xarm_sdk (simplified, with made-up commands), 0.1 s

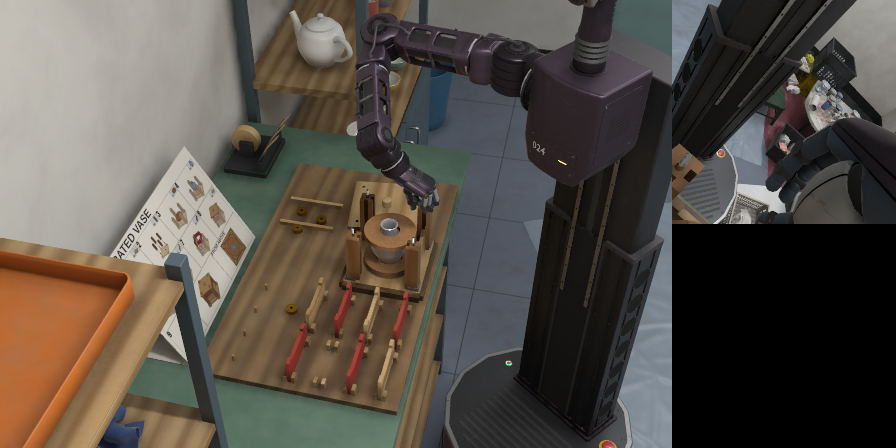R 276 -211 221, 0 0 -100, -65 76 0, 14, tips 13 26 105, 20 53 105, 6 53 105, -9 34 56, -18 33 50. Base. Camera 1246 858 1468, -42 -61 -67, -80 60 -4
arm.set_servo_cartesian([275.6, -211.4, 220.7, 180.0, 0.1, -139.7])
arm.set_gripper_position(152)
arm.move_thumb(12.5, 25.9, 104.9)
arm.move_index(19.9, 52.9, 105.4)
arm.move_middle(5.5, 52.8, 105.4)
arm.move_ring(-8.6, 33.6, 55.6)
arm.move_little(-17.7, 33.2, 50.0)
base.move(0.0, 0.0, 0.0)

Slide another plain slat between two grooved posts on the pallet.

arm.set_servo_cartesian([277.4, -210.4, 222.6, 179.9, 0.1, -140.7])
arm.set_gripper_position(168)
arm.move_thumb(12.5, 24.4, 104.9)
arm.move_index(19.9, 54.5, 105.4)
arm.move_middle(5.5, 54.3, 105.4)
arm.move_ring(-8.6, 33.5, 55.5)
arm.move_little(-18.3, 33.2, 49.6)
